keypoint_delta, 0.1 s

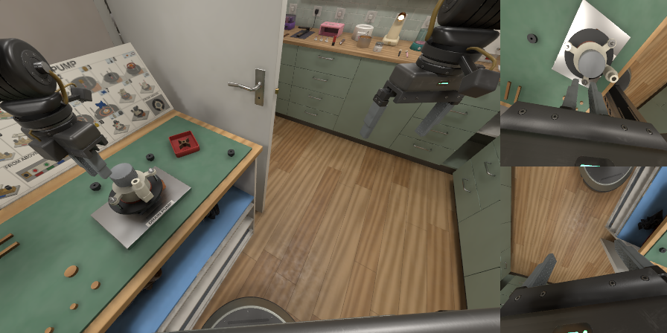R 296 235 314, 0 100 0, -100 0 -6, 110. L -330 311 268, 1 100 0, 97 0 -25, 20. Camera 1361, 0 74 67, 100 0 0

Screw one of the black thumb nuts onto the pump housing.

R500501502500499499500499499 L494506558517500516479500481
